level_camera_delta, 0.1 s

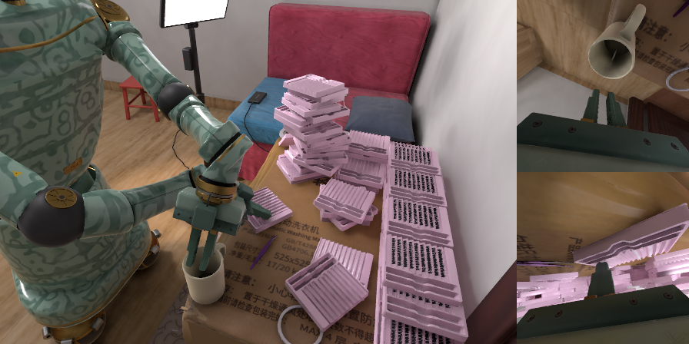R 21 576 571, 76 63 16, -21 0 98, 0. L -106 457 337, -25 86 -43, 96 17 -22, 14. Camera 606, 0 61 79, 100 0 0

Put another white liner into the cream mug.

R500505499500500501500 L500501500
